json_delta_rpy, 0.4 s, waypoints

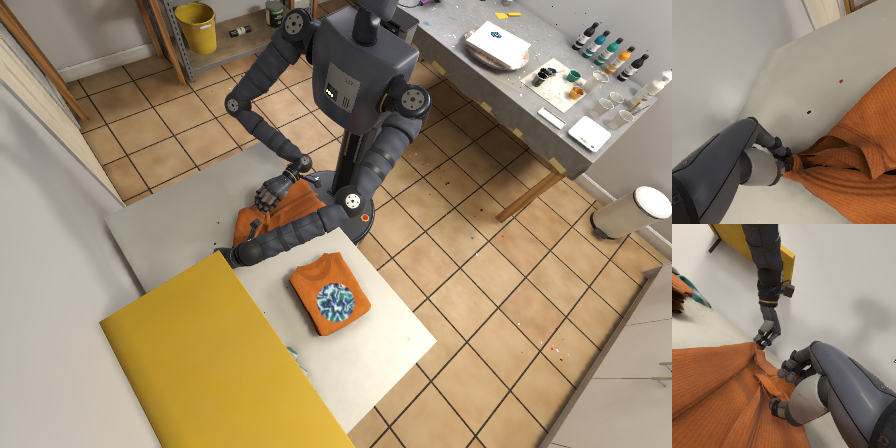R 468 8 36, 71 4 -71, 70 4 71, 31, tips 15 24 125, 21 70 126, 4 71 126, -13 70 121, -28 72 109. L 698 66 26, 0 0 -100, -55 84 0, 0, tips 14 -46 123, 23 -52 126, 9 -54 128, -12 -47 122, -28 -49 109. Base. Camera 803 461 1040, -42 -21 -89, -65 74 13

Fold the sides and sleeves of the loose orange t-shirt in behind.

{"right": {"position": {"x": -0.8, "y": -1.0, "z": -2.1}, "grip": 0.18, "thumb": {"thumb_x": 0.1, "thumb_y": 7.3, "thumb_z": 0.0}, "index": {"index_x": 0.0, "index_y": -7.4, "index_z": 0.1}, "middle": {"middle_x": 0.0, "middle_y": -7.4, "middle_z": 0.1}, "ring": {"ring_x": 0.0, "ring_y": -4.9, "ring_z": 0.0}, "little": {"little_x": -0.1, "little_y": -6.2, "little_z": 0.0}}, "left": {"position": {"x": 0.1, "y": 0.2, "z": 0.0}, "thumb": {"thumb_x": 6.6, "thumb_y": -35.3, "thumb_z": -21.7}, "index": {"index_x": -4.7, "index_y": 25.7, "index_z": -12.7}, "middle": {"middle_x": -3.8, "middle_y": 16.1, "middle_z": -8.8}, "ring": {"ring_x": 0.0, "ring_y": -0.6, "ring_z": 0.0}, "little": {"little_x": 0.1, "little_y": 0.0, "little_z": 0.0}}, "base": {"forward": 0.2, "left": 0.0, "turn_left": 0.0}}
